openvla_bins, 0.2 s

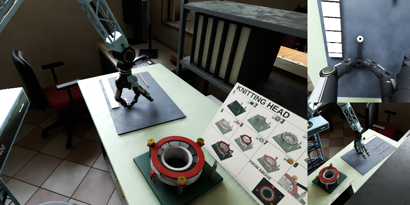R -138 3 1045, 0 82 57, 93 -21 31, 15, tips 0 -20 176, 30 124 158, 0 19 177, -30 123 159. Base. Camera 632, 0 -82 -57

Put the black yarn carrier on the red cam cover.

128 128 127 128 128 128 0 128 133 126 128 125 130 128 120 124 128 126 129 128 128 128
